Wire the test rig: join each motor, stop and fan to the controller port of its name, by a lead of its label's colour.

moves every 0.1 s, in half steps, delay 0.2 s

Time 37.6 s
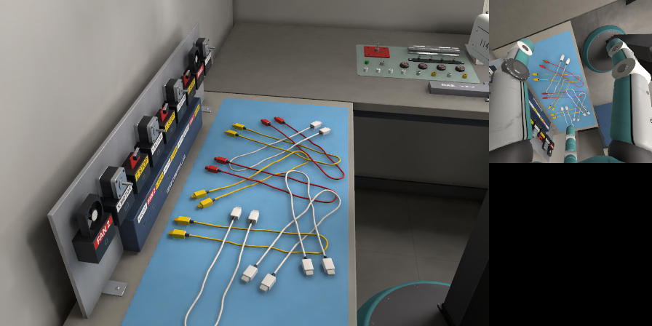C536 R564563534500600500516500401158t500410647i585472647m553573647r447573647l415472647e628459466

hold
R484504496500504500500t500504500i496501500m498497500r502497500l504501500
R457512489500512502500t500507500i493502500m496494500r504494500l507502500
R437526485502526504500t500510500i491503500m494492500r506492500l509503500
R431536484501542506500t500510500i491503500m494492500r506492500l509503500
R435542486501552508500t500509500i490503500m494492500r506492500l510503500
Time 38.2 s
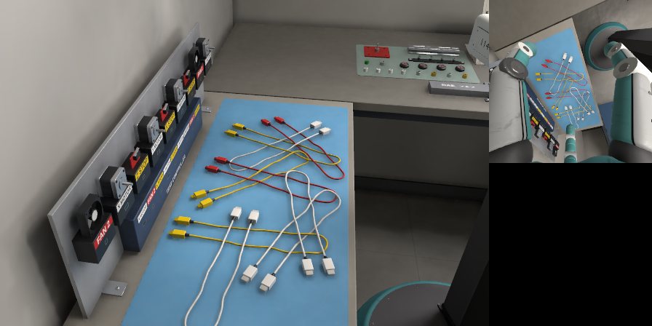C536 R558565532499600500509500400152t500416647i580474647m550568647r450568647l420474647e626460468

R443544487499558508500t500506500i490504500m494492500r506492500l510504500
R451542488499562508500t500505500i490504500m494491500r506491500l510504500
R455540489499562510500t500505500i490504500m494491500r506491500l510503500
R461538489497564512500t500506500i490503500m494491500r506491500l510503500
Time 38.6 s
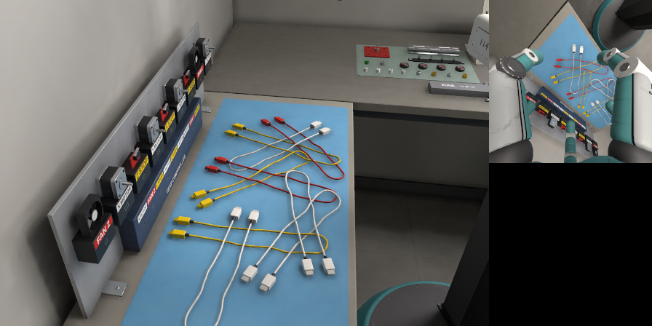C536 R544574529495600502470500405128t500427647i568478647m542558647r458558647l432478647e618462472

R465538490497564512500t500507500i489503500m493491500r507491500l511503500
R469536492497562510500t500508500i489503500m493491500r507491500l511503500
R469534492495562509500t500509500i489503500m493491500r507491500l511504500
R471534493493564511500t500509500i489504500m493491500r507491500l511504500
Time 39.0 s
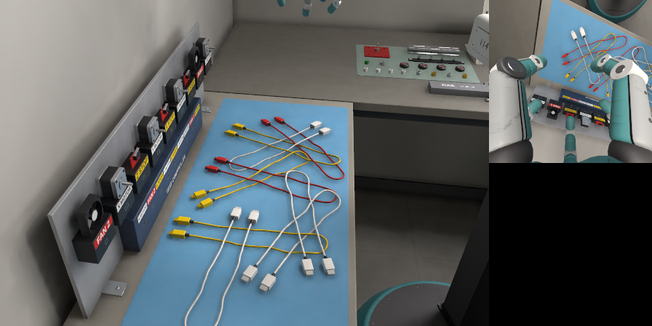C536 R535583527489599504430495429106t500434647i556482647m534547647r466547647l444482647e611465474

R473532493493564511500t500509500i489504500m493491500r507491500l511504500
R475532493493562511500t500509500i489504500m493490500r507490500l511504500
R475532493493562511500t500509500i489504500m493490500r507490500l511504500
R477532493491562511500t500510500i489503500m493490500r507490500l511504500
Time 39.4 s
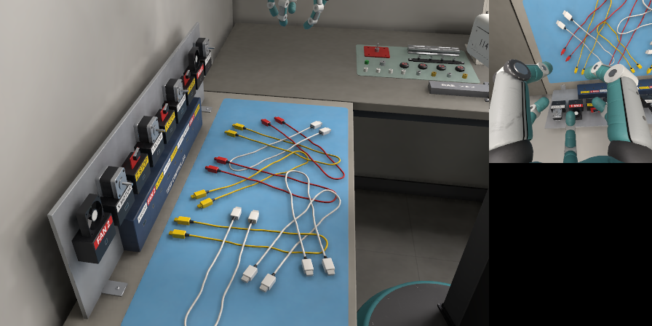C536 R528590526484599505406486470080t500446647i543486647m526537647r474537647l457486647e606468477

R477532493491562511500t500511499i494502499m496495499r504495499l506502499
R477532493490562513500t500511499i494502499m496495499r504495499l506502499
R477532493488562513500t500511500i495501500m497496500r503496500l505501500
R479530494488562513500t500511500i496501500m498497500r502497500l504501500
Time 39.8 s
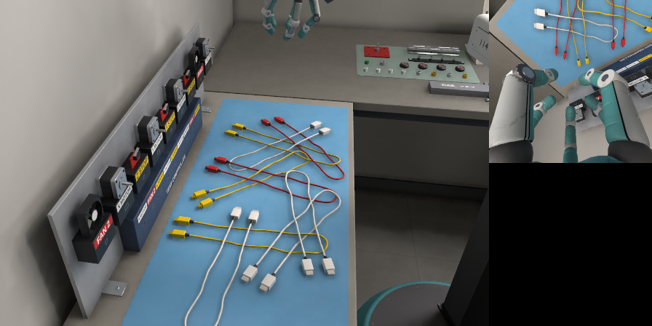C536 R522598525479597508404478516056t500458647i532490647m519527647r481527647l468490647e601471478

R479530494488560513500t500506498i490503496m494492496r506492496l510503496
R479532494486560515500t500520490i471510483m482475483r518475483l529509483
R479534494486560515500t500502501i501500501m501501501r499501501l499500501
R479532494486560515500t500507498i493502497m496494497r504494497l507502497
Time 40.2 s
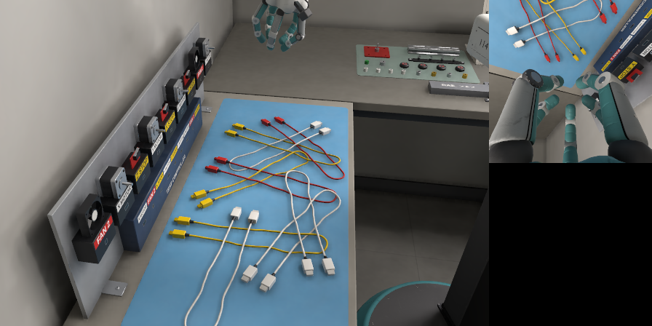C536 R516605524474596510424473559037t500470645i523492644m514520644r486520644l477492644e597474479

R479534494486560517500t500492505i516495508m510513508r490513508l484495508
R477538493488558521500
R475542491491554525500
R475540489495542526500
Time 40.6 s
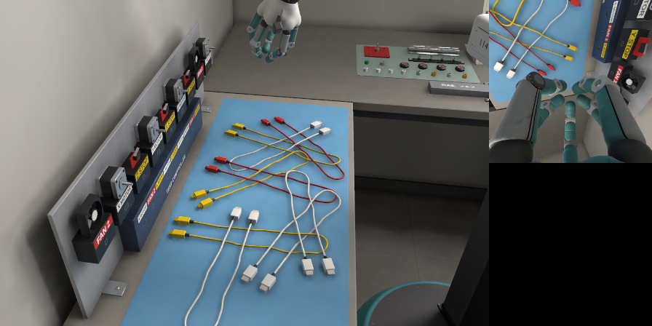C536 R510613523468594513461474588029t500475645i520493644m513517644r487517644l480493644e591478481

R481532494500526520500
R490526499502516516500
R489524495502512516500
R485524490502510516500
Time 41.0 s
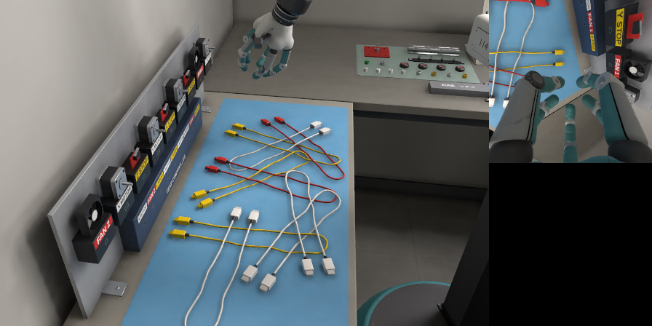C536 R505621522458588521491473596041t500471647i527491647m517523647r483523647l473491647e586483481

R483528492498516518500
R479540494491530525500
R473552493484542530500
R471558493478546530500
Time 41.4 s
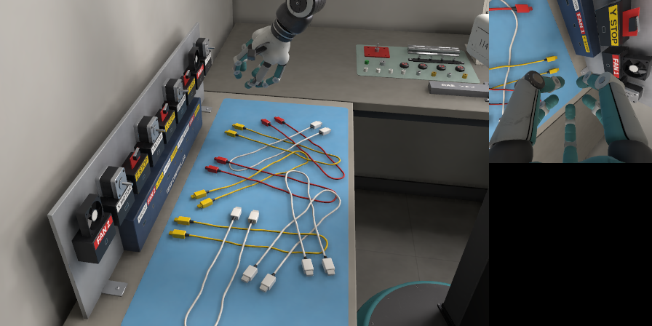C536 R501628520450582526506473596041t500471647i527491647m517523647r483523647l473491647e581488481

R473558493472546529500
R473558493471546529500
R475560491471544525500
R477562493473538521500
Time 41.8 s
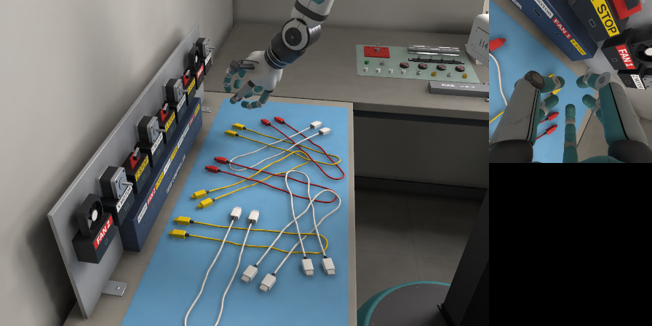C536 R494640519442576531542495590041t500471647i527491647m517523647r483523647l473491647e572499482

R481560494478530518500
R487552494484520512500
R494538497491510507500
R500518500498504504500
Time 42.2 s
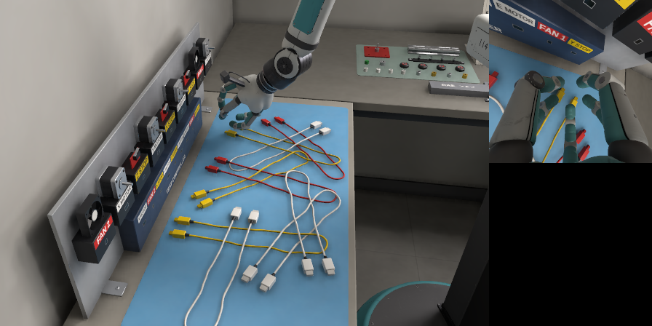C536 R489654518440573533563518575041t500471647i527491647m517523647r483523647l473491647e565513483

hold
R502498498
hold
hold
hold
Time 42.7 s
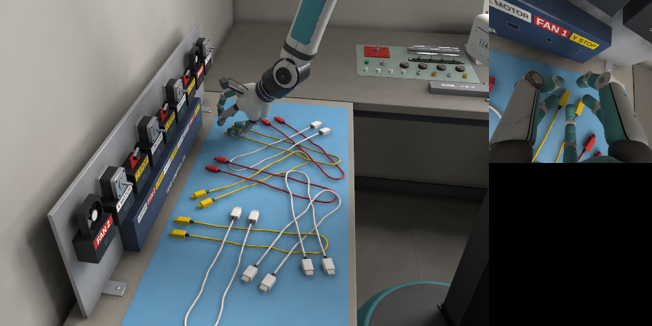C536 R488658518439572533565521573041t500471647i527491647m517523647r483523647l473491647e563518483

R504496500
hold
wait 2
R506508505500498500500
R509518509500496500500
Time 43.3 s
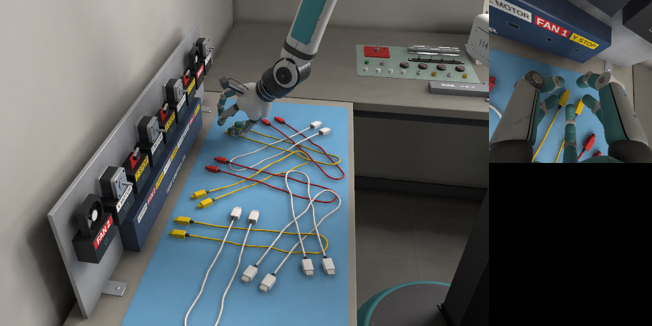C536 R488657518439572533565521573041t500471647i527491647m517523647r483523647l473491647e563518483

R507522509
R504520504
R502520500
R502518498t500502500i498501500m498498500r502498500l502501500
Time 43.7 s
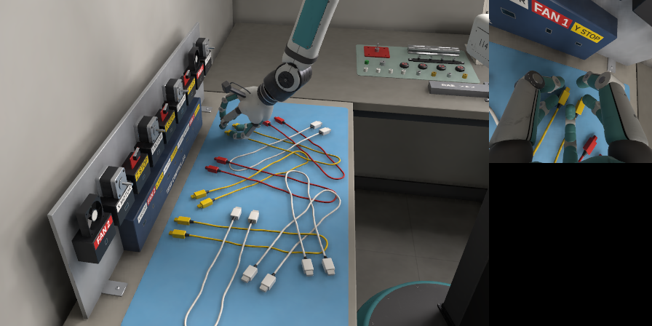C536 R489661519439572532564521574041t500471647i527491647m517523647r483523647l473491647e563521485

R502510498t500505500i495502500m496495500r504495500l505502500
R504508498t500509500i492503500m495493500r504493500l507503500
R504506498t500510500i490503500m494491500r505491500l509504501
R504506498t500506500m496495500r502495500l508504501
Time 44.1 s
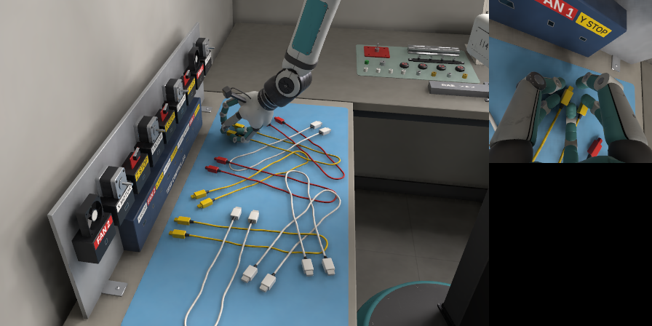C536 R489664519439572532564521574034t500475647i525492647m515520647r487520647l477491646e562524485

R504504498t500505500i494502499m496495499r498500500l497501500
R504504498t500502499i496501498m497497498r500495498l502504498
R504504498t500508495i488504493m492489492r506487493l512507492
R506504499t500515490i479507485m487482485r512478486l522511486
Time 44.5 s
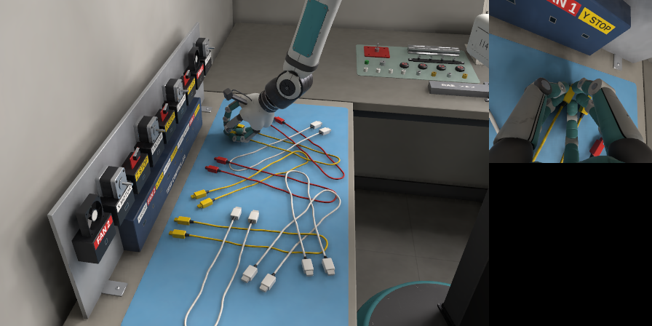C536 R490665519439572532564521574019t500483647i516495647m510513647r492517646l484491646e562525485

R504502498t500519487i475508480m484478480r515473479l527514479
Rt500513491i482506486m488484485r511477483l522514483
R502494498t500514490i480507484m487482483r512476480l524515480
R502490500t500514491
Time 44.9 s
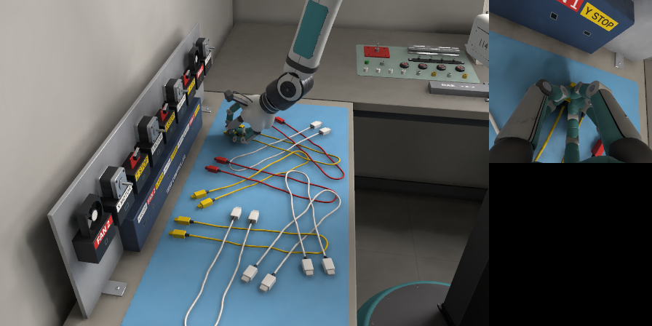C536 R491666519439572532564521574005t500490642i508497641m505507642r496513644l489490644e561525485

R502482500
R502474500
R502470500t500513491
R502470500
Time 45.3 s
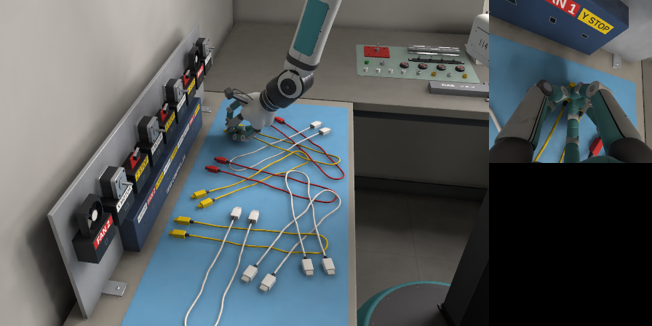C536 R491664519439572532564521574005t500491642i508497641m505507642r497513644l489490644e562524485

R502482498
hold
hold
hold
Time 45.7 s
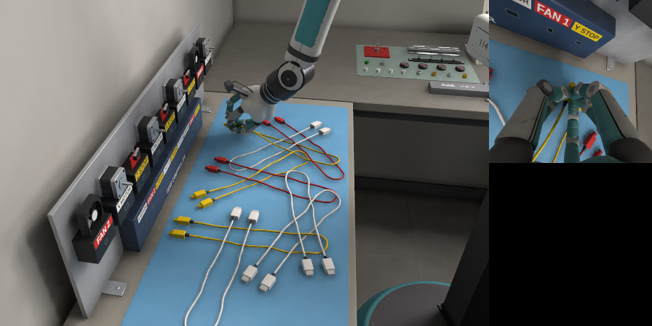C536 R491660518439572532564521574005t500491642i508497641m505507642r497513644l489490644e563519484

R502496500
hold
R498486502500496502500
R492462503501486506500
R477454507503474510500
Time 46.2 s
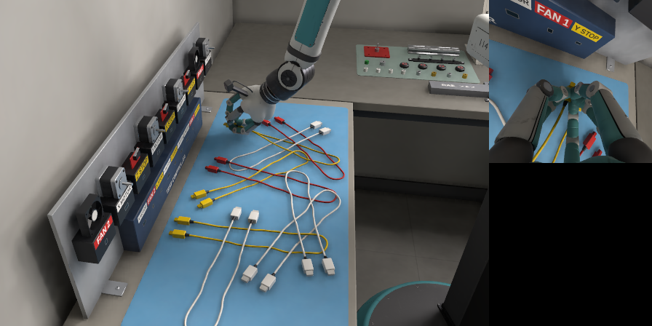C536 R490659519438572532563521575005t500491642i508497641m505507642r497513644l489491644e563518485

R454478511502464514500
R444508514503466512500
R450524510501478508500
R467520506
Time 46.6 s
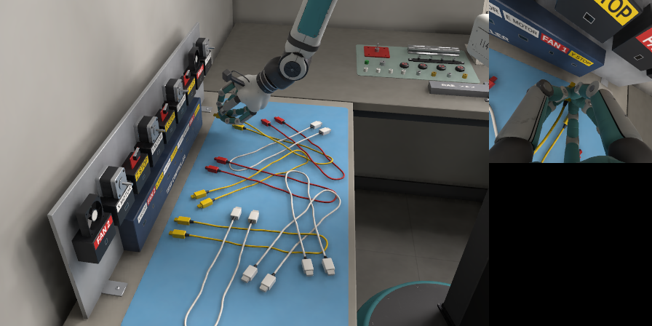C536 R483653520428566520546524586005t500491642i508497641m505507642r497513644l489491644e565517489

R486508500500498502500
hold
hold
hold
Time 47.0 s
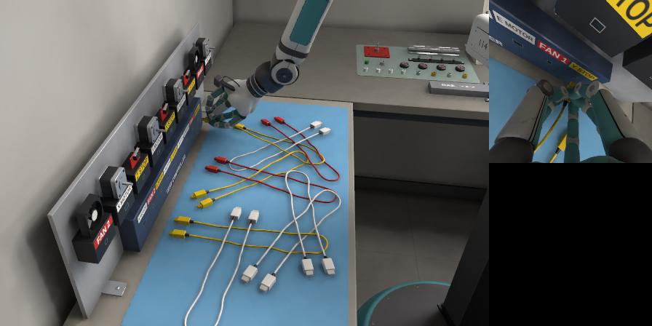C536 R476657521425564515539525589005t500491642i508497641m505507642r497513644l489491644e564525491

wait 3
R496498500
R490498499502502500500
R490498499
R492496499
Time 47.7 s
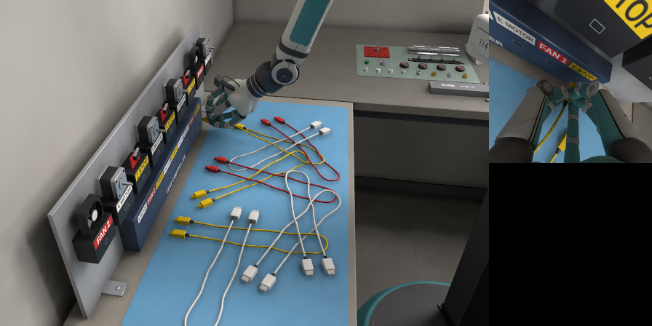C536 R476657521425564515539525589005t500491642i508497641m505507642r497513644l489491644e564525491

R494496501
R496498502
R494498501
R492498501
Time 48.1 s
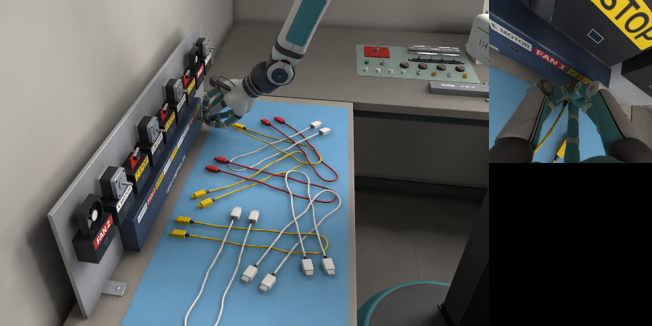C536 R474657521425564516540524588005t500491642i508497641m505507642r497513644l489491644e563526490

hold
hold
R494498501t500517488i476508480m484478479r514472475l528517475
R492498501t500523481i469510469m480472468r518466464l535520464
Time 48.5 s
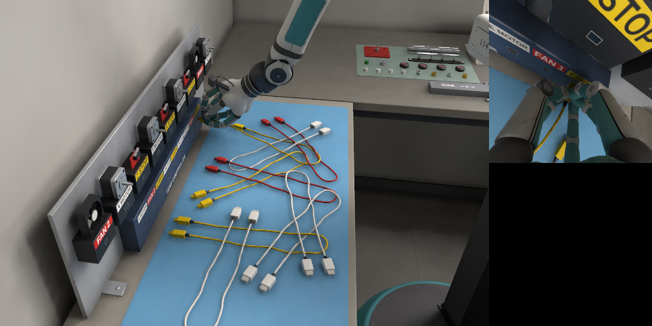C536 R473657522425565516540524588005t500491642i508497641m505507642r497513644l489491644e563527490

R488498501t500524480i468510468m479471466r519465462l536520462
R480498502i469510468
R473498503
R471498505
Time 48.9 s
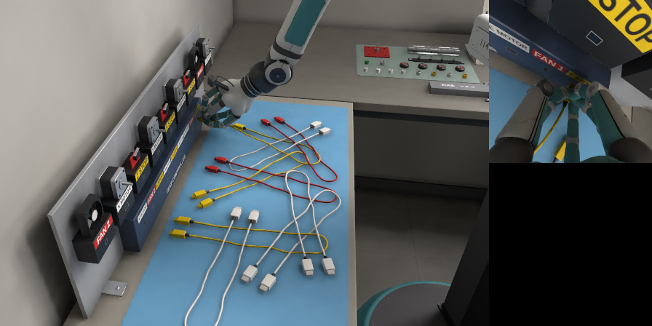C536 R473657522425565516540524588004t500491642i507498641m505507642r497513644l489491644e563527490

R475498503
R484496502l532522464
R484498502
hold
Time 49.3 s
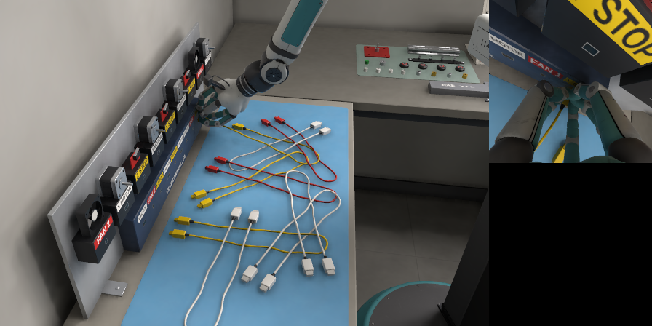C536 R470657522425565516540524588003t500492641i506498640m504507641r496513644l492489643e563528490

hold
R490498501t500518485i474508476m483475474r517469470l529520471
R494496501t500513490i480506483m487480481r514474478l523518479
R498496500t500508494i487504490m491485488r510480485l517515486
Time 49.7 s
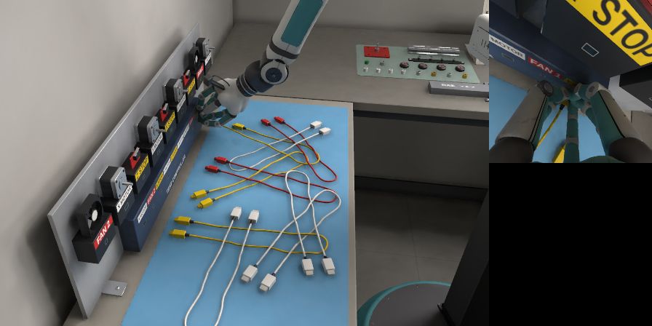C536 R470657522425564516540524588003t500492641i506499640m504507641r496513644l491489643e563528490

R498498500500500502500t500506496i490503493m493488491r507483488l514513489
R498498500503500512500t500504498i492502495m495491494r506485491l511512492
R500500500503500523500t500503498i493502496m495492495r505486492l510512493
R502502498505500529500t500503499i494502497m496493496r505487493l509511494
